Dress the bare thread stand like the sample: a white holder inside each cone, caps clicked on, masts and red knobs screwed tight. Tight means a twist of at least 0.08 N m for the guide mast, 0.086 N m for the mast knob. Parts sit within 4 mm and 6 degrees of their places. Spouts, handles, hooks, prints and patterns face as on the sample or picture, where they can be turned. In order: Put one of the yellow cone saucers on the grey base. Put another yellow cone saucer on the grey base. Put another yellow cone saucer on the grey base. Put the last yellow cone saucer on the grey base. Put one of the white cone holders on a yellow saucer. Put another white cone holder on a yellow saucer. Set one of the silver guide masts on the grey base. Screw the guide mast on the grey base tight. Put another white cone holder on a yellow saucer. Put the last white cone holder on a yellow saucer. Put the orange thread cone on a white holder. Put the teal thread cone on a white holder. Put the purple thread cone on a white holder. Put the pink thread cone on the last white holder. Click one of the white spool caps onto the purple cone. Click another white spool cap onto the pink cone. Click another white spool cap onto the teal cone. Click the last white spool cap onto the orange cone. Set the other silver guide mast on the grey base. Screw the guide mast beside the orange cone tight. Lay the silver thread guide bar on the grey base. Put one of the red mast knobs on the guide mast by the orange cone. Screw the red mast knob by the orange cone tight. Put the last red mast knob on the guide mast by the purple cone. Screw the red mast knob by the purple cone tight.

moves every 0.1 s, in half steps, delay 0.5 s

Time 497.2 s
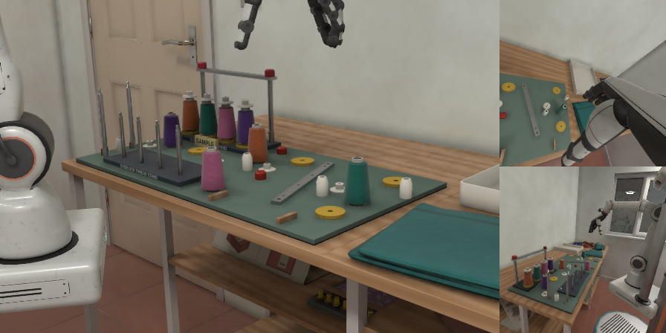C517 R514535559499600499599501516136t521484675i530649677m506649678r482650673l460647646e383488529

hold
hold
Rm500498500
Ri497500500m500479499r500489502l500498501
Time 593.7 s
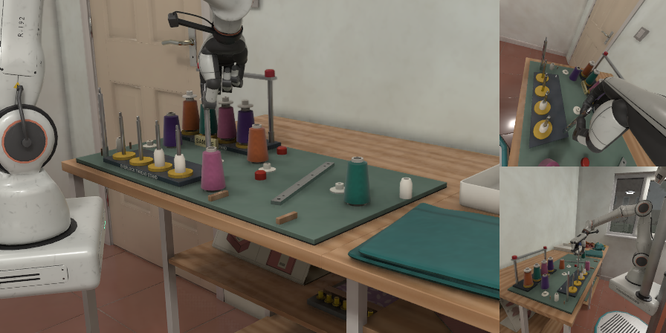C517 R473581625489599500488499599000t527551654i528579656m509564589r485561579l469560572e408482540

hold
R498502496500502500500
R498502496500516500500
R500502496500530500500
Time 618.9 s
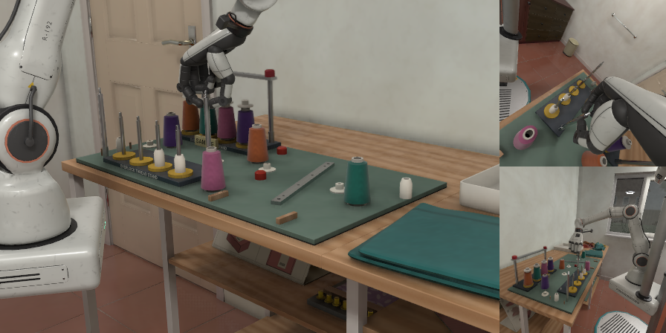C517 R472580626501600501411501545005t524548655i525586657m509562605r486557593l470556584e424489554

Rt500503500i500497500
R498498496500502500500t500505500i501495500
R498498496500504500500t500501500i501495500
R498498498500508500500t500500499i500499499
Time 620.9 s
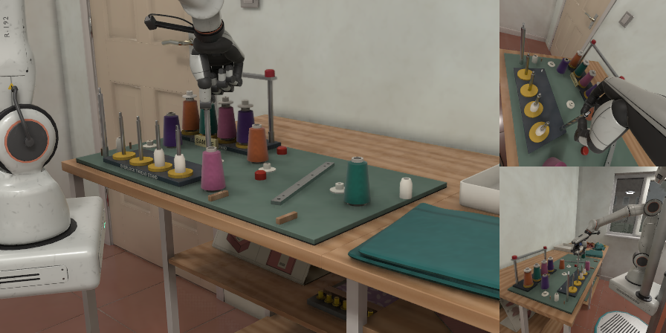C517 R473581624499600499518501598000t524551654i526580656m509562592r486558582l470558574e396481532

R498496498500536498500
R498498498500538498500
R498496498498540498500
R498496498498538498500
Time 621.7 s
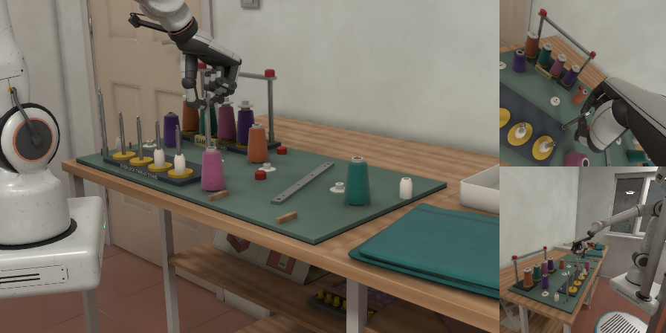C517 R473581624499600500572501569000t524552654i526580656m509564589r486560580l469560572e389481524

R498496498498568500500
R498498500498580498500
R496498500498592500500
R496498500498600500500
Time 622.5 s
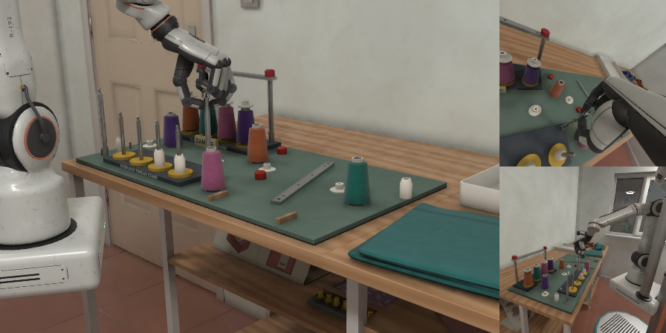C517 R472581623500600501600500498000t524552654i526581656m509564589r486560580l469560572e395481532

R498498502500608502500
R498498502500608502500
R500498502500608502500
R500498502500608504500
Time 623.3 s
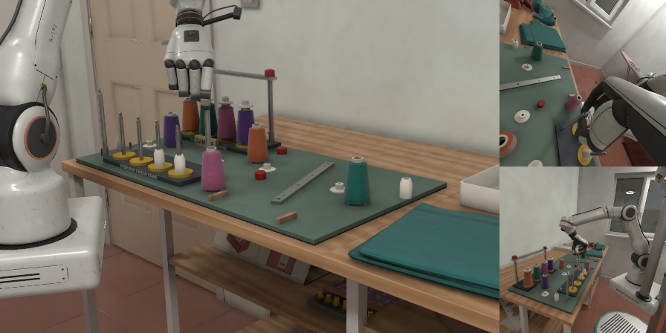C517 R471581624501600500497500400000t524552655i526580656m509564588r486560580l469560572e416492570

R500496498504560502500
R498496498504524502500
hold
hold
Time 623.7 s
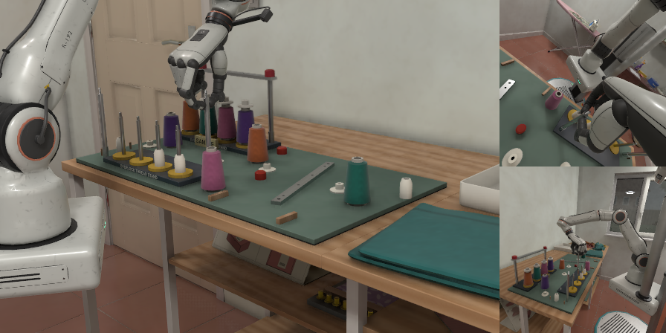C517 R471581625501600499426500433000t524552654i526580656m509564588r486560580l469560572e428498573

Rt502507497i500495498r499501499
Rt501503499i500498499r500501500
R498498496500496500500t500499500i501500500r500499500
R498498496500486500500t500499500i501501500r500499500
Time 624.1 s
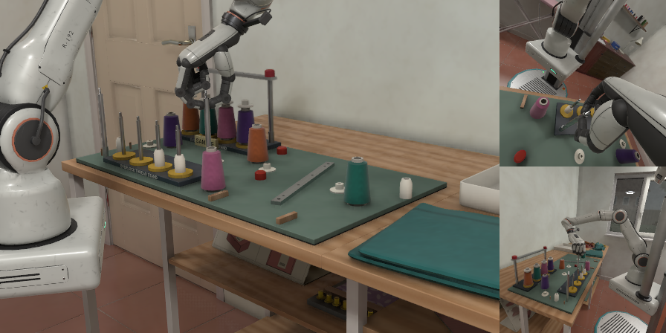C517 R471581626500600499404499472000t524552654i526580656m509564588r486560580l469560572e431497568

R496498496500456498500t500499500i500502500
R494498495500424498500t500498500i499502500
R494498497500404500500
R496498496498396500500t500499499
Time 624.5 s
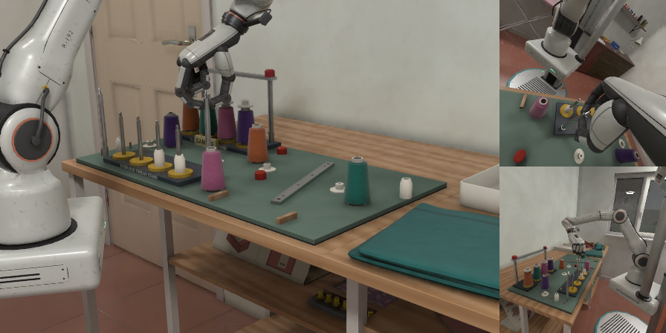C517 R471581626500600500404500472000t524551655i526580656m509564588r486561580l469560572e431497568

R497498494498392498500m500500501r500500501l500500501
R497498494498392498500i500501500m500499507r500499502l500499502
R499496494498392498500i500502500m500499508r500498509l501497507
R501496494498392498500m500500508r500498506l502496507
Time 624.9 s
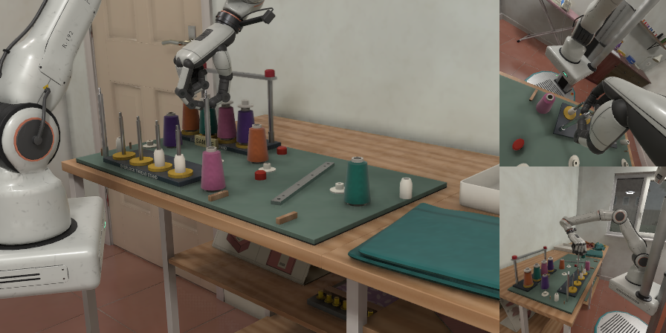C517 R471581625500600500417500444003t524549655i526583656m509564588r486560580l469560572e429498571

R503496494498392498500t500500501m500500508r500499504l501498507
R502498496498392498500m500499507r500500503l500501504
R502498496500392498500i499500500m500498505r500500503l500500503
R502496496502392498500m500499502r500500503l501500502
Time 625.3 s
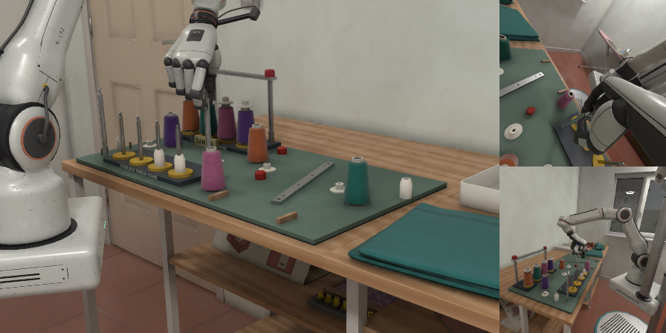C517 R471581624499600501482501402004t524548654i526583656m509564591r486560581l468559573e419494571

R502496496502392498500m500500502r500500503
R502496498502396498500r500500503l501500501
R502498500504406498500
R502496500504416498500
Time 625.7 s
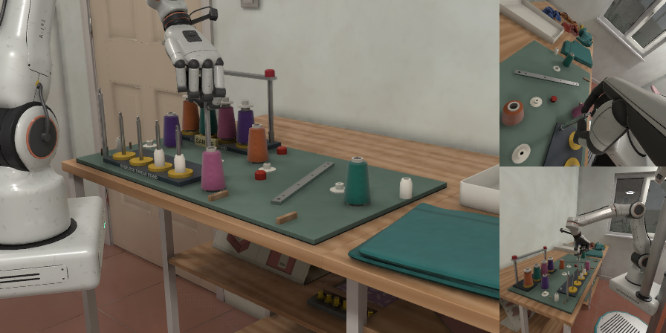C517 R471581624499600499559500419005t524548655i526585656m509563602r486558588l469556581e407486558

R502496498504424498500l500500501
R502496498504438498500r500500501
R502496498504454498500
R502498500504460500500
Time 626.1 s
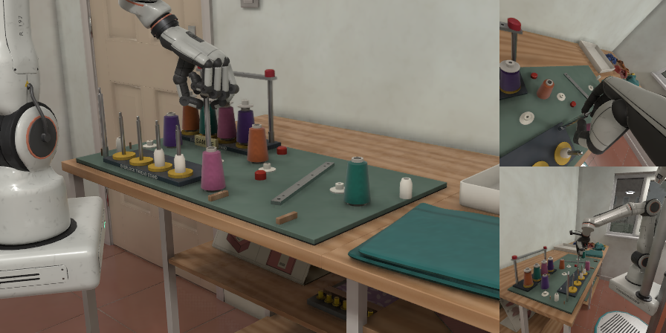C517 R472581623499600498599501486004t524548655i525585656m509562605r486557592l470556584e397481536

R500498500502462500500
R502496500502462500500
R502496500504462500500
R504498498504462500500
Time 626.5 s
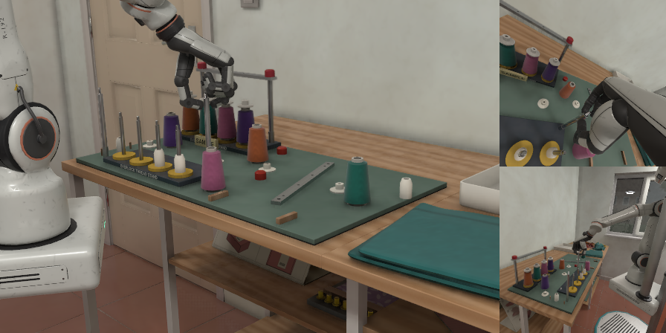C517 R472581624500600498591501541005t524548655i525585656m509562605r486557593l470556585e391481525

R502498498502462500500
R502498500502462500500
R502498500502464502500
R502498500502462502500
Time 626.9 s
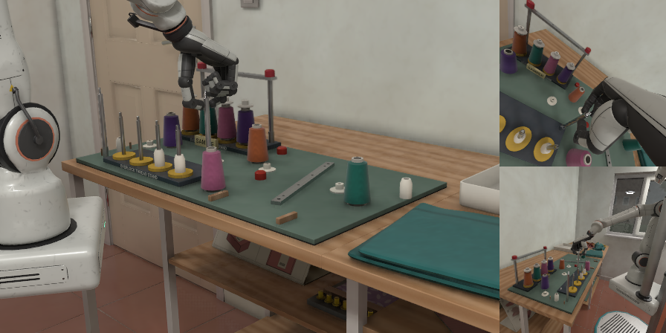C517 R472581624500600498575501567004t524548655i525585656m509562605r486557594l470556585e389481524

R500498500502458502500
R500500500502452502500
R500498500502448500500
R500498500500448502500
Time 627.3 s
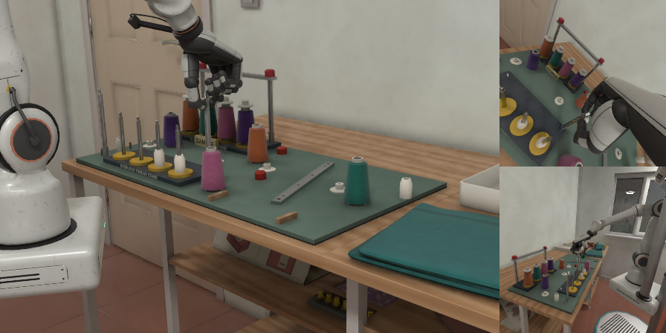C517 R473581624501600499553501585004t524548655i525585656m509562605r486557594l470556585e390481526

R500500502500438502500
R500502502500426502500
R500500500500416502500
R498500500498406504500
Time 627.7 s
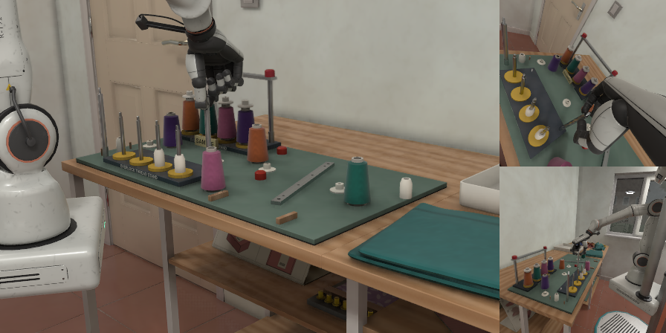C517 R473581624501600499523501597004t524548655i525585656m509562605r486557594l470556585e394481531

R496502500498400504500
R496502500498398504500
R496500500496406504500
R498500500496442504500
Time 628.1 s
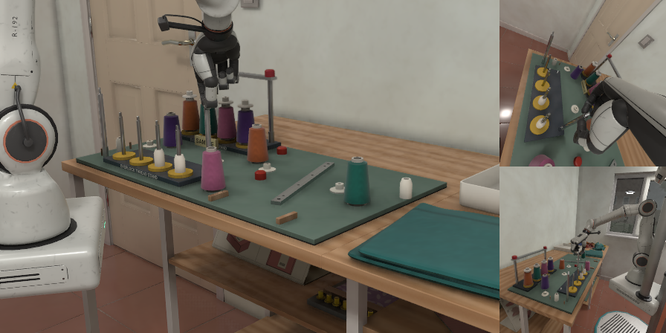C517 R473581625502600500476501597005t524548655i525585656m509562605r486557594l470556585e405482538

R498500498496480504500
hold
R498500498498500500500
hold
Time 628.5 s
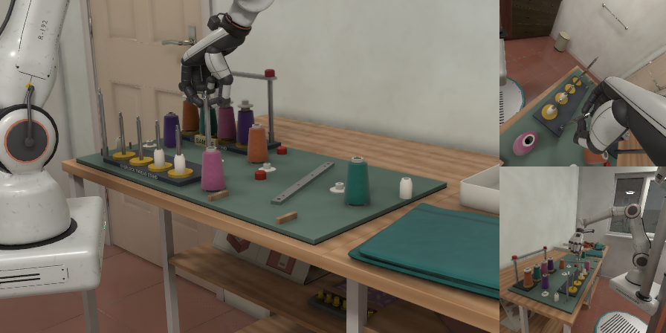C517 R472580626501600501417501556005t524548655i525585656m509562605r486557594l470556585e422487551

hold
Rt500503499i500498500
R498498496500502500500t501505500i501496501
R498498496500508500500i501495501
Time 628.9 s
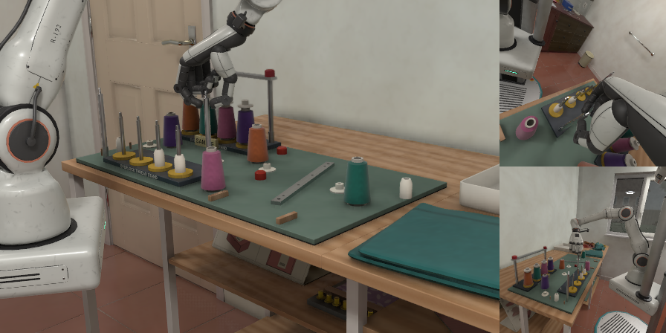C517 R472581626500600500405500532005t524548655i525585656m509562605r486557594l470556585e427491557

R500498498500518500500t501500500i500500499
R500498498500546500500t501501498i500499498m499500498r500500498l500500498
R500498496500576500500t501504497i500497497m500499495r500500496l501500496
R501496494502594498500r500500496
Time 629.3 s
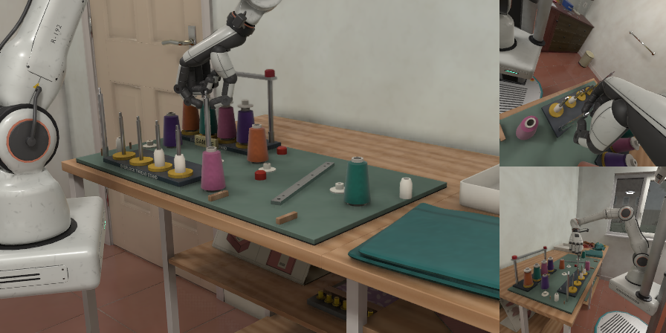C517 R472581626500600499405500532003t524549655i525585656m509562605r486557594l470556585e427491558

R501496494502602496500t500505498i500497499m500500495r500500496l501501496
R501496494502596496500m500500495r500500496l501501496
R501496494504590496500r500500496
R498496496504580496500t502505499i501497499m500500496r500501496l500501497
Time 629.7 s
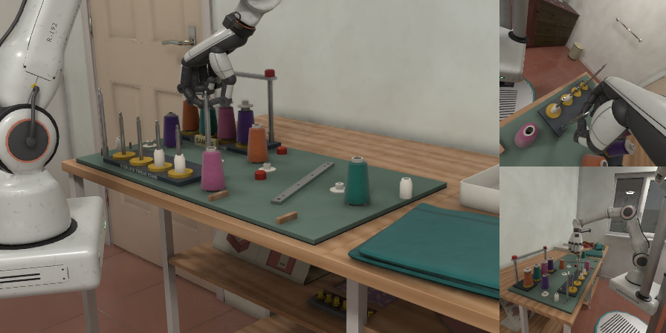C517 R472581626500600498416501555001t524550654i526582656m509562604r486557593l470556584e425489555

R498496496502568496500m500500496r499501496l500501497
R498496496502558496500m500500496r499501496l500501497
R496496498500554496500m500501496r499501496l500501497
R498496498500550498500
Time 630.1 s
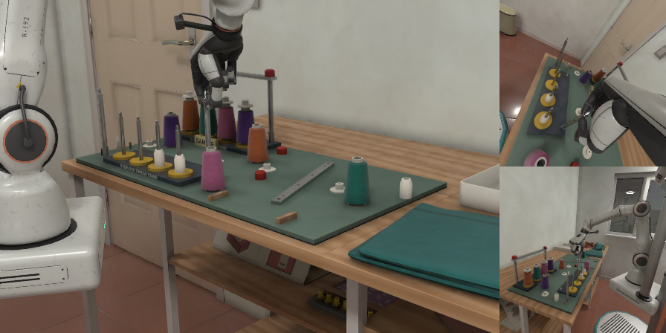C517 R473581625499600498473502596000t523551654i526581655m509561597r486557587l470557578e410483542

R498498498500544498500m500502498r500502498l500501498
R496498498500540496500
R496496498500538496500
R498498498500538498500r499502499
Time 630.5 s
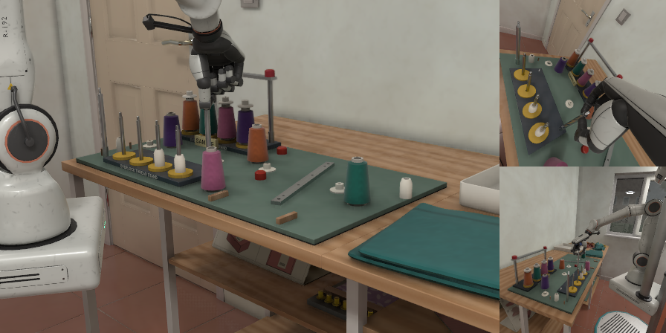C517 R473581624499600499522501598000t524552654i526581656m509562592r486558582l470558575e396481532

R498498500500538498500
R498498500500538498500
R498498500500540498500
R498498500498540500500
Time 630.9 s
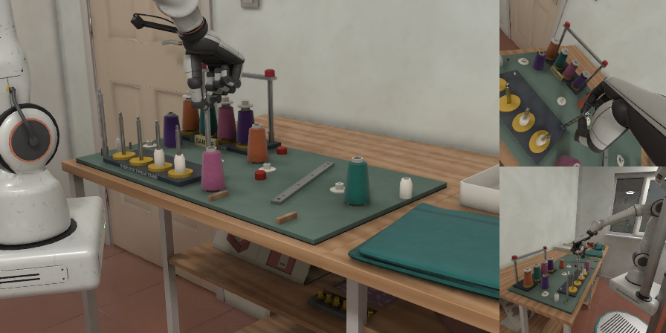C517 R473581624500600499552501585000t524552654i526581656m509564589r486560580l469559572e390481527

R498498500498538500500
R498498500498538498500
R498498500500542498500
R498498500500556498500
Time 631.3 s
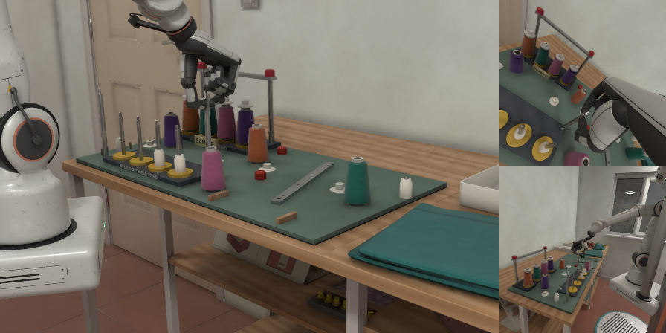C517 R473581624500600500574500567000t524552654i526581656m509564589r485561579l469560572e389481524

R498498500498570500500
R496498500498578500500
R496498500498588500500
R496498500498600500500
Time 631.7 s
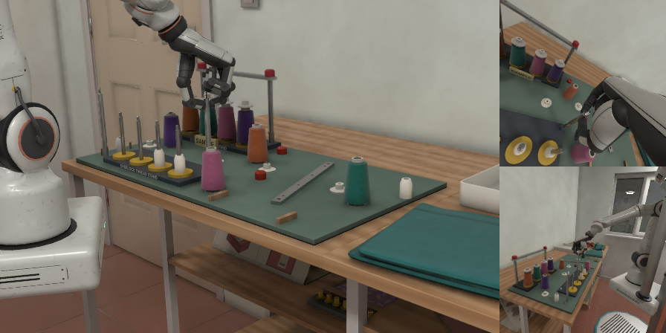C517 R472581623500600500590500543000t524552654i526581656m509564589r485561579l469560572e390481524

R498498502496606500500t502505498i500496499
R498498502496608502500
R498500502498608502500t503506497
R498500502498608502500
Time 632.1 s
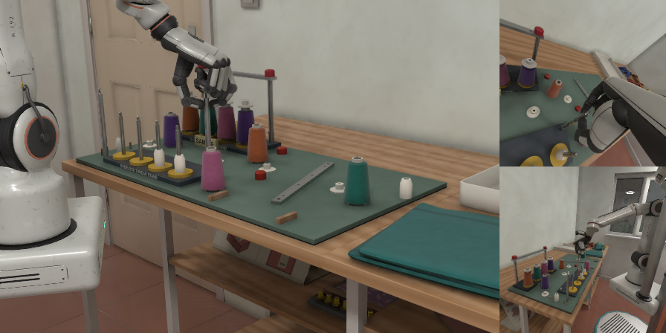C517 R472581623500600501600500491000t524552655i526581656m509564589r485561579l469560572e395481531

R500500502498608502500
R500500504500610502500
R502500502500608502500
R502500502500608504500
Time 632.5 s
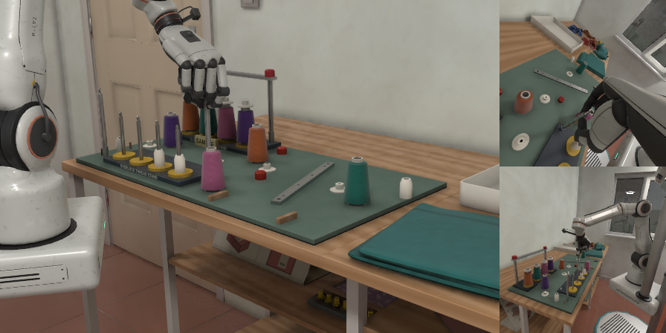C517 R471580624501600500564500423000t524551655i526580656m509564589r485561579l469560572e404484553

R502500500502606502500
R504500500502606502500
R504498498502602502500
R504498498502592502500
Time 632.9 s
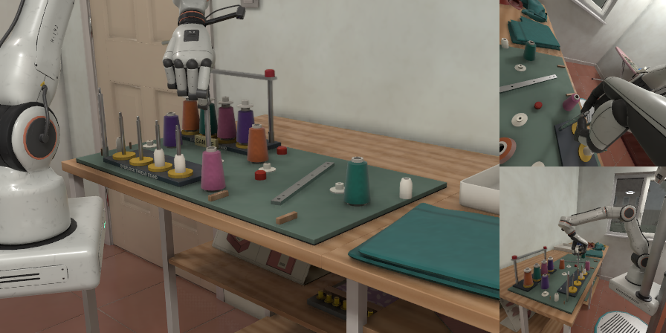C517 R470580625501600500488500401000t525551655i526580656m509564589r485561579l469560572e416492570

R502498496504564500500
R500498496504528500500
R498498496
hold
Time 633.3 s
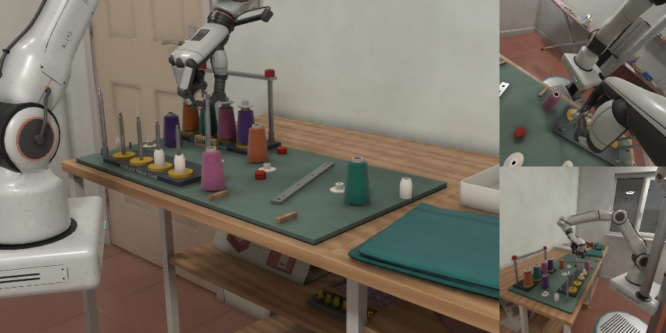C517 R471581626501600498421500439000t525552654i526580656m509564589r485561579l469560572e428498573

Rt502505498
Rt501502499i500499499
Rt500499500i500501500
R498498496502498500500
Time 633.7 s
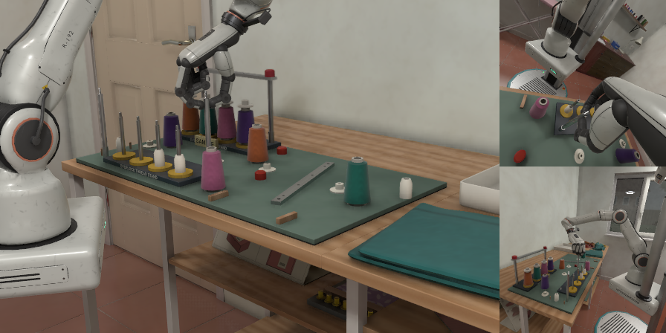C517 R471581626500600499404500472000t525552654i526580656m509564589r485561579l469560572e431497568

R498498496502492500500t500499500i500502500
R498498496500466500500t501498500i500502500
R497498494500432498500i500502500
R494498495500410498500t501498500
R494498495498398500500t500499500i500501500m500499505r500499502l500499502
R496498496496392500500i499501500m500499508r501495505l501496504
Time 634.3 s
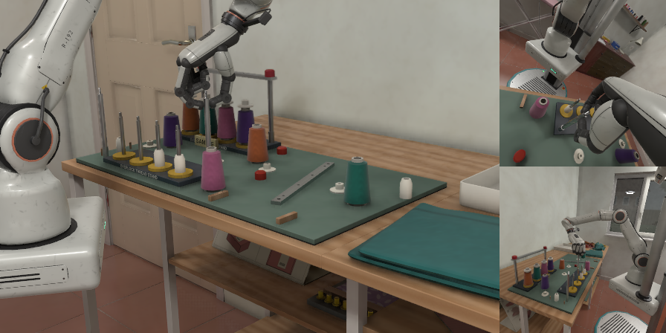C517 R471581626500600500404500472001t524550655i526581656m509564589r485561579l469560572e431497568

R496498496498390498500m500500508r501497508l500497507
R499496494498392498500i500501500m500500504r501499505l500499504
R499496494498392498500m500500503r500500503l501500502
R501496494498392498500m500500503r499500503l501500502
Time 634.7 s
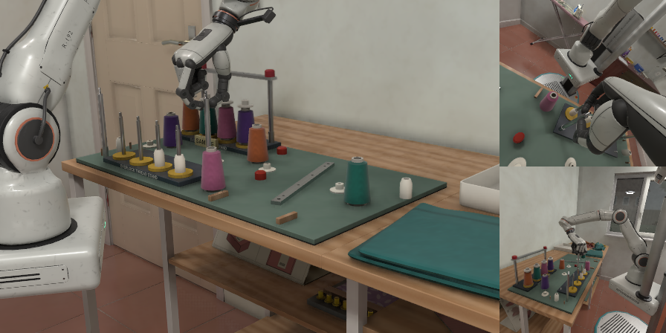C517 R471581625500600501425501433004t525548655i526584656m509564589r485561579l469560572e428497572

R501496494498392498500m499500503
R502498496500392498500m499500503r500500503l500500502
R502498498502394498500m500500503r500500503l501500502
R502496498502394498500m500500503r500500503l501500502
